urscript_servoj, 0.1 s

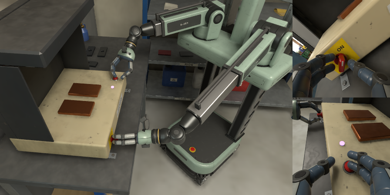R joints 22 82 16 51 -52 9, 628 -240 139, 73 37 -58, 54 -83 14, 24, tips 0 -21 145, 12 20 146, -12 20 147. L joints 3 70 230 92 -47 -61, 828 33 69, 69 -69 -21, -60 -40 -69, 23, tips 0 21 145, 12 -19 146, -12 -19 146. Torso joints 693. Camera 1079 495 775, -48 -55 -68, -77 64 2
servoj([0.3819, 1.4268, 0.016, 0.8935, -0.9113, 0.1547]) # right
rq_move(207) # right
set_thumb([0.000, -0.021, 0.145]) # right
set_index([0.012, 0.020, 0.146]) # right
set_middle([-0.012, 0.020, 0.147]) # right
servoj([0.0513, 1.2204, 0.230, 1.6101, -0.8117, -1.0696]) # left
rq_move(208) # left
set_thumb([0.000, 0.021, 0.145]) # left
set_index([0.012, -0.019, 0.146]) # left
set_middle([-0.012, -0.019, 0.146]) # left
set_torso([0.693])

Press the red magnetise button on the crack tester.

servoj([0.3819, 1.4715, 0.012, 0.8722, -0.9505, 0.1884]) # right
rq_move(206) # right
set_index([0.012, 0.020, 0.147]) # right
rq_move(229) # left
set_thumb([0.000, 0.016, 0.145]) # left
set_index([0.012, -0.014, 0.146]) # left
set_middle([-0.012, -0.014, 0.146]) # left
